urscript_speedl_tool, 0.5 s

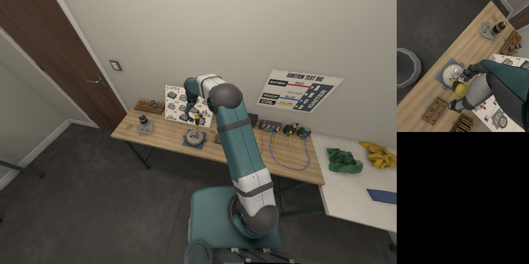R -9 647 578, 57 80 -18, -76 60 24, 67, tips 15 6 124, 24 87 125, 7 87 125. Base. Head 1 54. Camera 925, 0 81 59, 100 0 0

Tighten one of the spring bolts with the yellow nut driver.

speedl(in_tool([0.006, -0.003, 0.002, 0.00, -1.22, -1.61]), a=5)
rq_move(77)
set_thumb([0.000, 0.000, 0.000])
set_index([0.000, 0.000, 0.000])
set_middle([0.000, 0.000, 0.000])
set_base([0.000, 0.000, 0.000])
set_head([0.00, 0.00])
